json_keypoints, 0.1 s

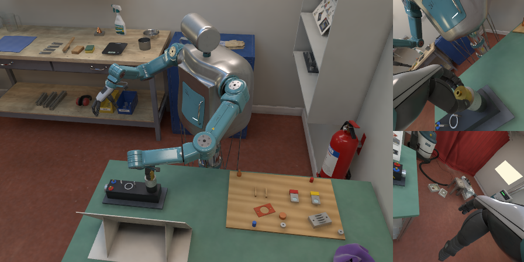R 472 -315 249, 0 0 -100, 100 0 0, 96, tips 15 -12 123, 21 106 124, 4 106 125. L 475 174 176, 0 0 -100, 63 77 0, 31, tips 17 -23 124, 25 -69 125, 6 -71 125. Base. Camera 866 1157 1283, -43 -64 -64, -83 56 -1
{"right": {"points": [471.7, -314.5, 369.3, 413.8, -314.8, 249.2, 529.8, -314.7, 249.3], "thumb": [15.0, -12.0, 123.1], "index": [21.2, 105.6, 124.3], "middle": [4.0, 106.3, 125.3]}, "left": {"points": [474.7, 174.1, 296.1, 491.2, 193.8, 176.1, 458.7, 154.1, 176.1], "thumb": [16.5, -23.4, 124.4], "index": [24.6, -68.9, 125.2], "middle": [6.1, -70.6, 125.4]}, "base": [0.0, 0.0, 0.000]}

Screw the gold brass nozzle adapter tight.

{"right": {"points": [471.7, -314.8, 369.2, 413.7, -314.9, 249.2, 529.7, -314.8, 249.2]}, "left": {"points": [474.8, 171.2, 298.1, 490.1, 182.4, 178.2, 460.0, 161.9, 178.0], "thumb": [17.1, -46.0, 117.9], "index": [22.7, -57.1, 122.2], "middle": [5.5, -58.7, 121.4]}}
